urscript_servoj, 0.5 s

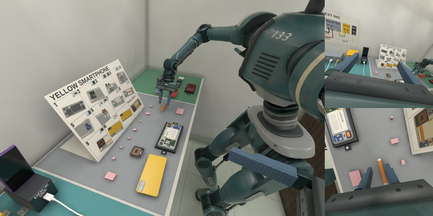R joints 75 62 -105 108 -97 48 -28, 412 -234 55, 10 31 -95, 95 -30 0, 37. L joints -18 29 66 124 -70 75 -38, 334 427 369, 86 -50 -7, -50 -86 5, 110. Torso joints 409. Base. Camera 412 519 546, 1 -82 -58, -100 -5 6
servoj([1.3016, 1.0841, -1.8400, 1.8776, -1.6973, 0.8332, -0.4831]) # right
rq_move(168) # right
servoj([-0.3123, 0.5123, 1.1506, 2.1573, -1.2210, 1.3087, -0.6677]) # left
rq_move(0) # left
set_torso([0.409])
set_base([0.000, 0.000, 0.0000])

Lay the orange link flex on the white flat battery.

servoj([1.2972, 1.1039, -1.8333, 1.8459, -1.6457, 0.8384, -0.5910]) # right
set_base([0.000, 0.000, -0.0003])
